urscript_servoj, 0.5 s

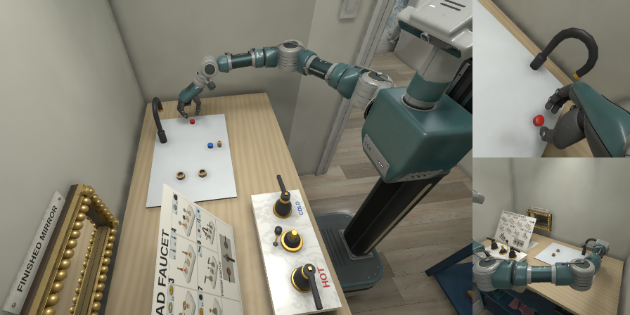R joints 91 60 -96 61 102 -48 -14, 672 -435 58, 1 1 -100, 98 19 1, 32, tips 15 23 124, 24 70 126, 7 70 126, -10 40 66, -21 39 60. Torso joints 577. Base. Camera 566 456 717, -7 -67 -74, -99 12 -2
servoj([1.5884, 1.0471, -1.6819, 1.0585, 1.7732, -0.8432, -0.2418])
rq_move(170)
set_thumb([0.015, 0.023, 0.124])
set_index([0.024, 0.070, 0.126])
set_middle([0.007, 0.070, 0.126])
set_ring([-0.010, 0.040, 0.066])
set_little([-0.021, 0.039, 0.060])
set_torso([0.577])
set_base([0.000, 0.000, 0.0000])

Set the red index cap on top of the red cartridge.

servoj([1.5168, 1.0328, -1.6694, 1.0355, 1.7840, -0.7861, -0.2656])
rq_move(178)
set_thumb([0.015, 0.025, 0.124])
set_index([0.024, 0.069, 0.126])
set_middle([0.006, 0.068, 0.125])
set_ring([-0.010, 0.040, 0.065])
set_base([0.000, 0.000, -0.0002])
